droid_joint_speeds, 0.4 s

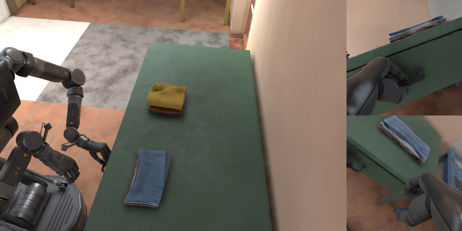R joints 50 43 -54 136 37 -104 68, 383 -148 874, -9 -1 -100, 100 0 -9, 34, tips 15 22 124, 21 72 125, 4 71 125, -12 72 121, -28 73 109. L joints 46 37 -100 100 -49 -58 132, 457 57 693, 53 -39 -75, -82 -1 -57, 0, tips 16 -43 122, 21 -54 125, 5 -47 122, -13 -49 122, -28 -51 109. Torso joints 255. Base. Camera 871 -815 1878, -7 73 -68, 99 12 2

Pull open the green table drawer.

[0.00, 0.00, 0.00, 0.00, 0.00, 0.00, 0.00, 0.64, 0.000, 0.000, 0.000, 0.000, 0.000, 0.000, 0.000, 0.000, 0.000, 0.000, 0.000, 0.000, 0.000, 0.000, 0.000, -0.03, 0.01, 0.00, 0.02, -0.02, -0.02, 0.00, 1.00, 0.000, 0.000, 0.000, 0.000, 0.000, 0.000, 0.000, 0.000, 0.000, 0.000, 0.000, 0.000, 0.000, 0.000, 0.000, 0.000, 0.000, 0.000, 0.000]
